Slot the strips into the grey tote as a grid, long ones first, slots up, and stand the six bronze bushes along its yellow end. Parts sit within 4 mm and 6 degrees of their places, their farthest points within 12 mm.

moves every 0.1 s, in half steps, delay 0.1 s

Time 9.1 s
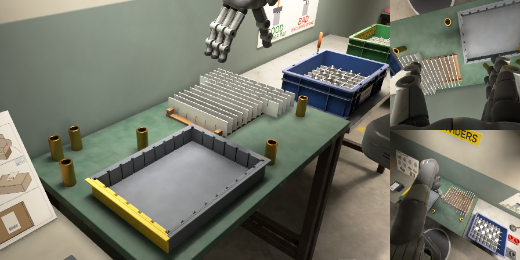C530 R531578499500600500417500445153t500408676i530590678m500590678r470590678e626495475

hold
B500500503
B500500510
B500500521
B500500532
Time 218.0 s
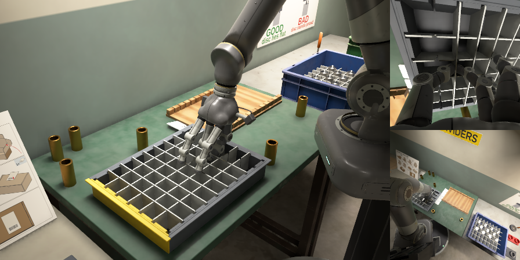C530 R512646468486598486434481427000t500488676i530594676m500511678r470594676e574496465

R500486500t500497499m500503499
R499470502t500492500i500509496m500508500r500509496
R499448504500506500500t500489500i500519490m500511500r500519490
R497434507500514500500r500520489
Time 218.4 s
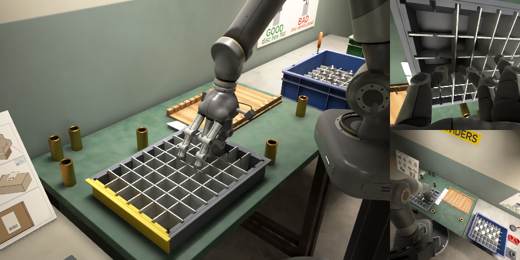C530 R512640468486598487433481429013t500481675i530602672m500518678r470603672e580493462

R495448513498524499500i500516489m500505500r500517488
R493472517497532501500i500513490r500512491
R490492520497536501500i500511492r500509493
R492498520497538501500r500506495
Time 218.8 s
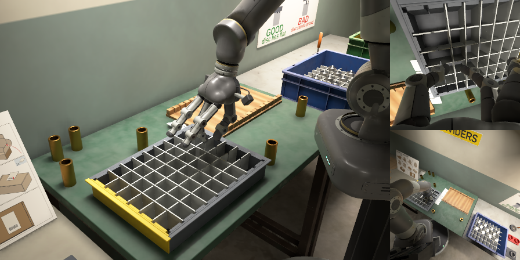C530 R510632472482598489419479446024t500476675i530621660m500522678r470622659e586491458

R493500519499538504500i500503497
R493500519500538504500r500502498
R493500519499536504500i500501499
R492500520499536502500i500503497
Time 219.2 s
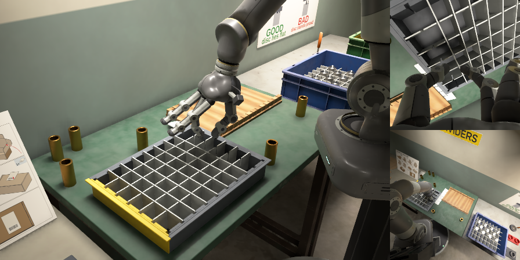C530 R509632476477597493407476471024t500476675i530620661m500522678r470623659e586491458

R492500520499538502500i500503497r500503497
R491500518500538504500i500505496
R493500519500538504500i500503497
R492500520501538503500
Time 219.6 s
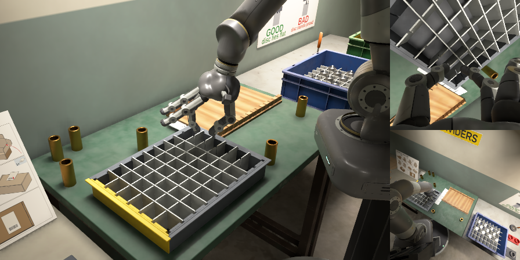C530 R507632481474597500403474500024t500476675i530621660m500522678r470622659e586491457

R490500520501536503500i500504496
R491500518501536503500i500503497
R493500519501538503500
R492500520503538503500
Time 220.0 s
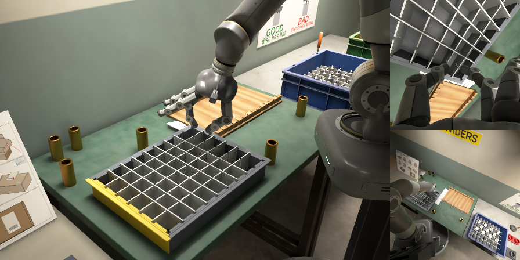C530 R505632485474596508408473527024t500476675i530620661m500522678r470622659e584492456

R490500520503538503500i500503497
R490500520501538503500
R490500520501538503500i500503497
R490500520503538503500i500503497
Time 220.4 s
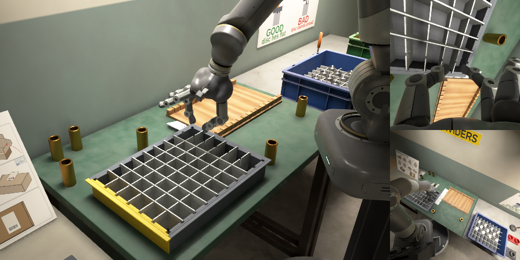C530 R503632490475596516420470552024t500476675i530618663m500522678r470622659e581492455

R491500518503538503500i500503497
R491500518503538503500
R490500520504538501500
R490500520504538501500
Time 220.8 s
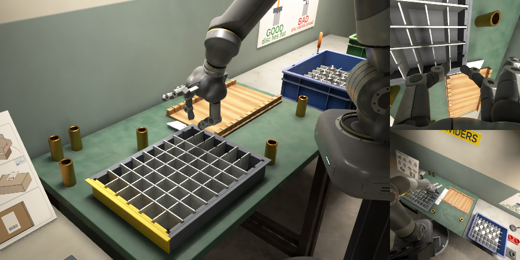C530 R501632494479595525439468572024t500476675i530616665m500522678r470622659e576493452

R490500520504538501500i500506495
R490500520504538501500
R490500520504538501500
R491500518504536501500i500505496
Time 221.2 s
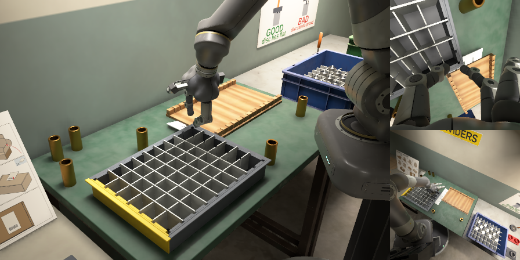C530 R499632499487594532463465586024t500476675i530618663m500522678r470622659e570496450

R490500520504536501500i500505496
R490500520504538501500i500505496
R488500519504538501500i500504496
R487500521504538500500
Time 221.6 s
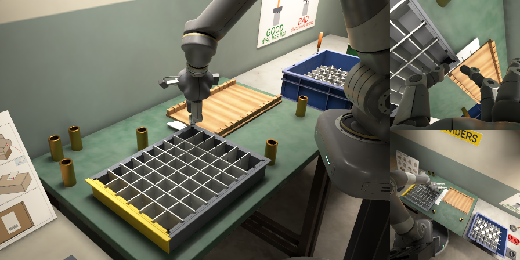C530 R497632503496593537489463592024t500476675i530623659m500522678r470622659e563499447

R488500519503536499500i500503497
R490500520503536499500
R491500522504538500500i500503497
R489500522504538500500i500504496
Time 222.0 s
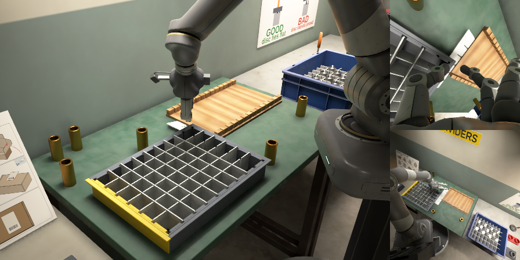C530 R495632508507592539516461591024t500476675i530622660m500522678r470622659e554503445

R487502521503536499500
R489502522503536499500i500503497e463524507
R489500522504538500500
R489502522503538499500
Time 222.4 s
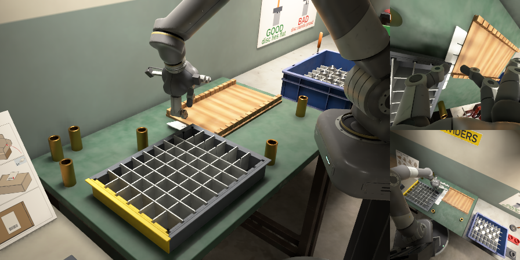C530 R492632513519591537541458581024t500476675i530621661m500522678r470622659e546509446

R490516520503536499500i500503497
R492534520503532499500
R493550512503522499500
R495558507501512498500i500503497
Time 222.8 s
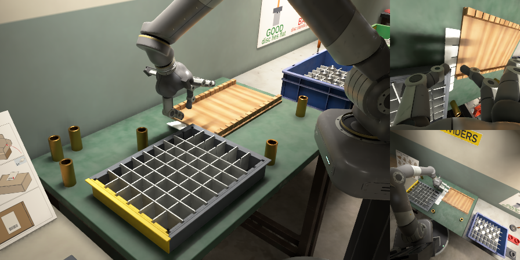C530 R491639516528590533559457569024t500476675i530619662m500522678r470622659e536518447

R499546502500504500500
R502528501i500503497
R502510501i500506494
R500502500i500507494
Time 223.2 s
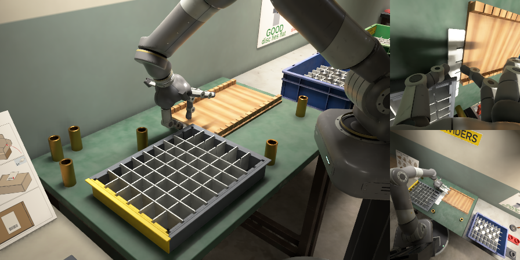C530 R491646517529590532560457567024t500476675i530618663m500522678r470622659e532522448

hold
Ri500504497
R500502500i500503497
R500516500503500499500
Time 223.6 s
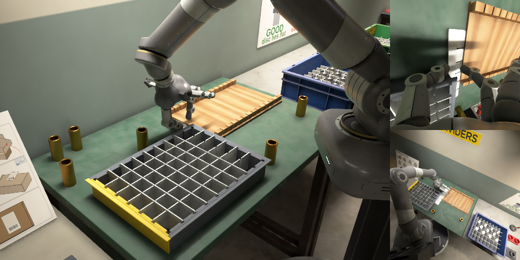C530 R490646517529590532560457567024t500476675i530623659m500522678r470622659e532522448

R501530503503502497500
R503534503
R503528503
R505518504
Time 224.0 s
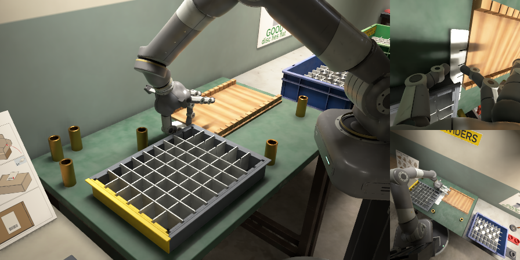C530 R491653517531589533560455566024t500476675i530625657m500522678r470622659e528526448

R505510504
R504504506
R506500507t500499501
R506498507
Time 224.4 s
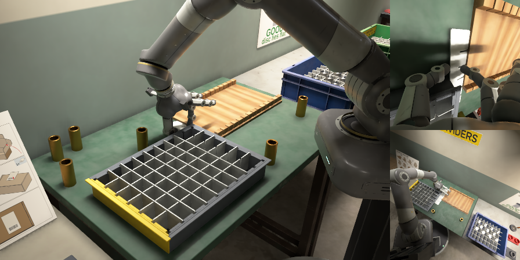C530 R492654518530589533560455566023t500476675i530625657m500522678r470622659e528526449

R507496505
R506494507
R506490507499500502500
R509486510497500503500
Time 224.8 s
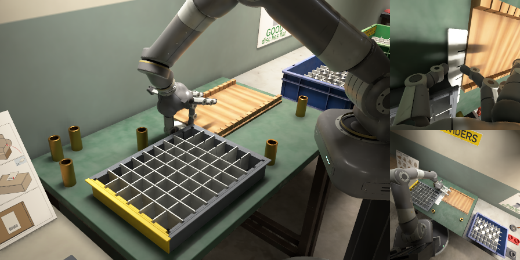C530 R492653519529590533560456567026t500473676i530625657m500522678r470622659e529525449

R513484512494500504500
R514486514493500506500t500503499
R515488517493500506500t500504499
R519488518491500507500t500505499
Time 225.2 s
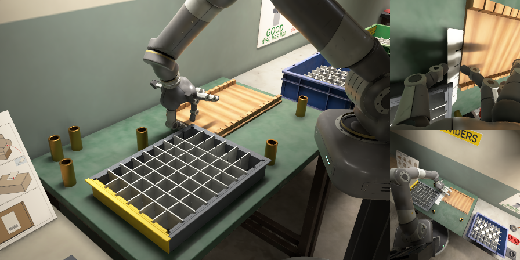C530 R494649521525592529562462569027t500473676i530625657m500522678r470622659e533520453

R516490519488500508500
R513488516487500510500t500501500
R516490515489500511500
R515492517489500511500
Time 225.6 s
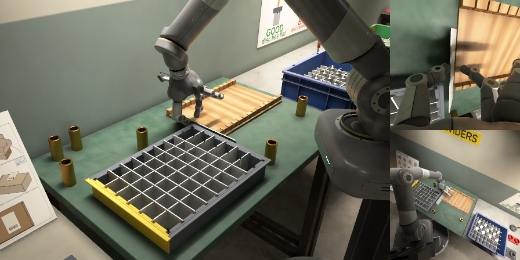C530 R498647525518596521564472572023t500476676i530625657m500522678r470622659e539515460

R514494514487500510500
R513496510489500511500
R513496505490500509500
R517496496493500506500
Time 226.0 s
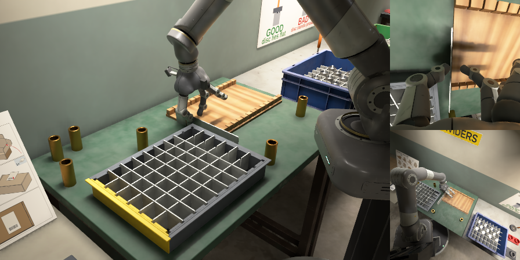C530 R501646527511599512565483574024t500476676i530625657m500522678r470622659e545512466

R521498491496500505500
R521500485497500503500
R522500483497502501500
R517500485
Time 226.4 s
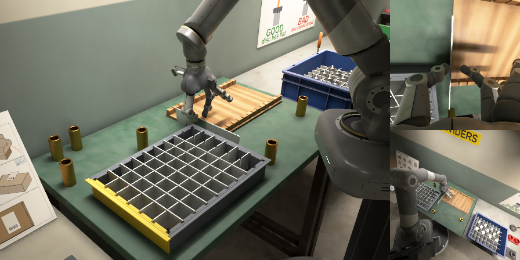C530 R505646524509599510566487574024t500476676i530625657m500522678r470622659e549509466

R511500489
R507500494
R501500498
hold
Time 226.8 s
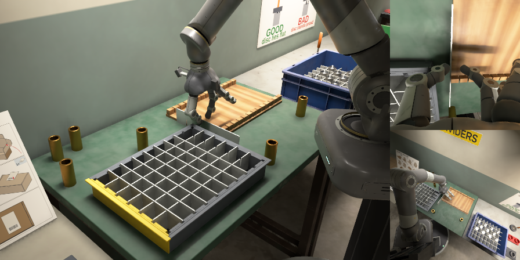C530 R507646522509599510566487574024t500476676i530625657m500522678r470622659e550508466

hold
R499504497t500504500m500496500r500502498
R498506495500498500500t500505500
R496504494t500505500m500496500
R496502494t500505500m500495500r500503497
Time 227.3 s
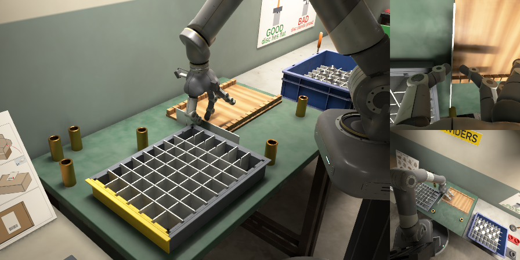C530 R506647522509599510566487574016t500480676i530625657m500519678r470621660e549508465

R495500496t500505500
R495500496t500505500m500496500
R499500497501500498500t500505500m500495500
Rt500505500
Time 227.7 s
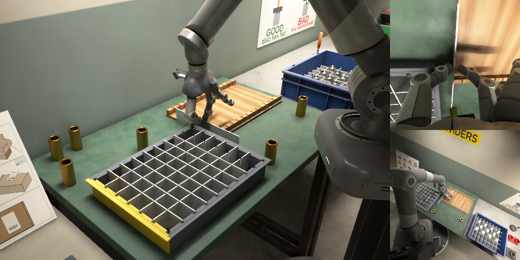C530 R506647521509599510566486574006t500485676i530625657m500514678r470621660e549508465

R500500500t500505500m500495500
Rt500505500m500495500
Rt500501500m500499500
R500498500t500508496i500497503m500487494r500502498
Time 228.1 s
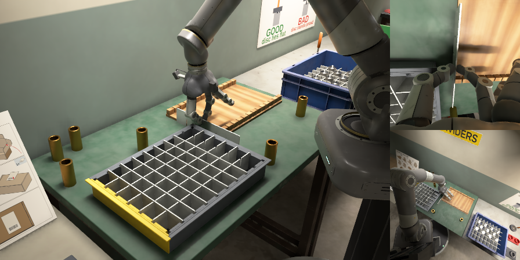C530 R506647521510599510566486574000t500489676i530625657m500511679r470621660e549508465

R500488500t500516492i500493506m500474486r500498501
R500474500t500522487m500466479r500495504
R500452500t500521488i500492506m500467480r500494505
R501432496t500522489i500492506m500467481r500495504e542470491
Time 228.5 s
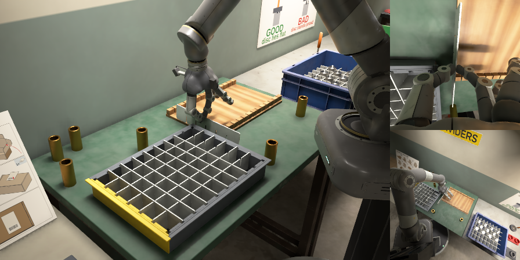C530 R505641521509599510566486574000t500490675i530618663m500510677r470613667e552506463

R504424480t500521489i500492506r500496503
R507428462500500500500i500492505
R510444437i500492505r500497502
R514464417499500502500i500492505
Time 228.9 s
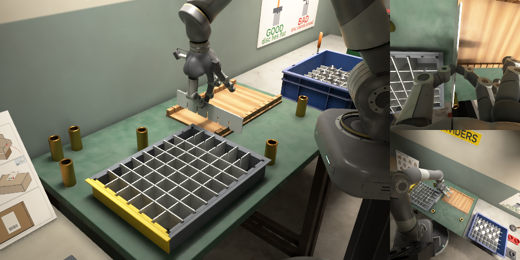C530 R507626513509599511566486574000t500490675i530608670m500510677r470609669e564498458

R516484405i500492505
R518496402i500492504
R516502405498502499500
R515504413
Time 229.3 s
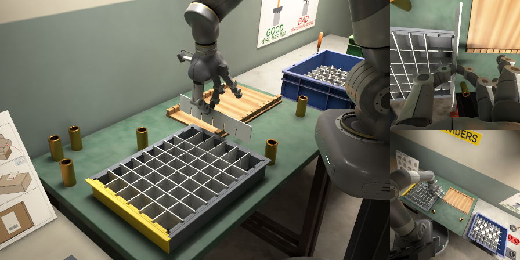C530 R510624491508599510566487574000t500491675i530598675m500510677r470608670e575494452

R511516434i500496501r500499500
R507530455
R503530477r500498501
R501522492499500502500r500495503
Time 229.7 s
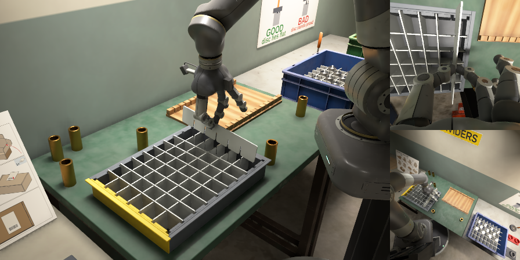C530 R512629481508599510566487574000t500491675i530594676m500510677r470606671e575493449

hold
hold
hold
R500500500497500497500
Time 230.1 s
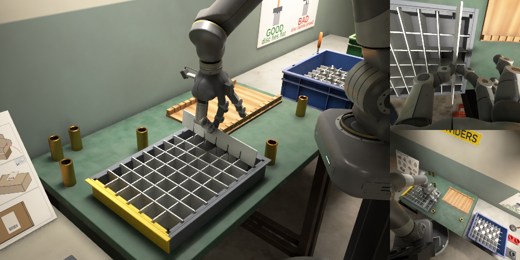C530 R512630481507599510567488574000t500491675i530594676m500510677r470602674e575494449

R500500500495500496500
R497500501494500493500
R497500501492500493500
R498502499492498493500
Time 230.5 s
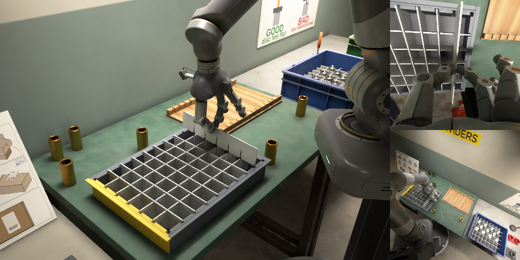C530 R512630480512599505566488574000t500491675i530594676m500510677r470602674e571495450

hold
R500500500499500497500
hold
hold
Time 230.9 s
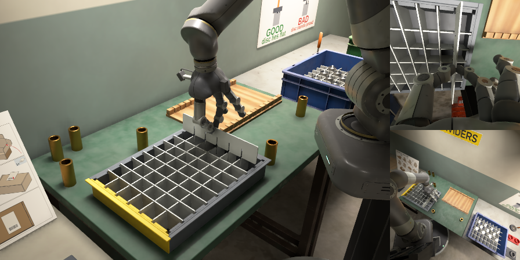C530 R512630480514599504565488575000t500491675i530594676m500510677r470602674e570495450

R499502502
R499506502
R499514502
R500520500
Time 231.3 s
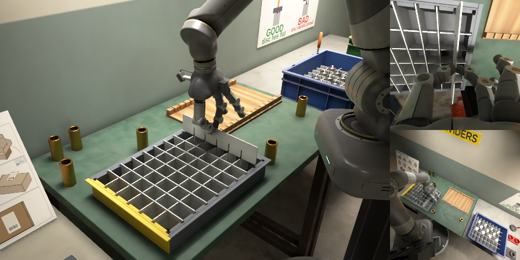C530 R512632481514599504565488575000t500491675i530594676m500510677r470602674e568496450

R500524500
R503526499
R503526499
R501524498
